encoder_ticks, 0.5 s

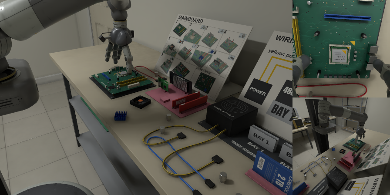R joints 36 66 80 108 -92 85 -50, 552 177 69, -1 5 -100, -3 100 5, 120, tips 0 -71 178, 30 104 172, 0 72 179, -30 103 173. Torso joints 701. Camera 143 -760 434, 44 76 -47, 86 -51 -2
2453,2795,2960,3275,1001,3013,1483,120,0,-71,178,30,104,172,0,72,179,-30,103,173,701

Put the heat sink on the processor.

2454,2791,2964,3275,1005,3016,1480,152,0,-87,176,30,85,178,0,82,178,-30,85,178,701
